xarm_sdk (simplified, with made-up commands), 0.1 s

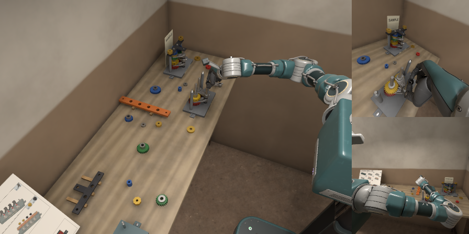R 547 -366 134, 33 10 -94, 29 -96 0, 5, tips 18 32 106, 18 61 108, 6 44 66, -10 41 59, -22 41 53. Base. Camera 311 543 924, 27 -62 -74, -92 -40 0
arm.set_servo_cartesian([546.9, -365.9, 133.5, 179.7, -20.3, 17.1])
arm.set_gripper_position(48)
arm.move_thumb(17.9, 32.2, 105.8)
arm.move_index(18.4, 60.9, 108.1)
arm.move_middle(6.4, 44.5, 66.2)
arm.move_ring(-10.3, 41.3, 58.9)
arm.move_little(-21.6, 40.6, 53.5)
base.move(0.0, 0.0, 0.0)

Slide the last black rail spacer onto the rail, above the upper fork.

arm.set_servo_cartesian([547.5, -366.1, 130.7, 179.7, -20.3, 17.1])
arm.set_gripper_position(21)
arm.move_thumb(17.7, 33.4, 104.8)
arm.move_index(18.6, 57.5, 106.4)
arm.move_middle(6.4, 44.5, 66.1)
arm.move_ring(-10.5, 41.6, 58.6)
arm.move_little(-20.7, 40.2, 53.7)
base.move(0.2, 0.2, 0.0)
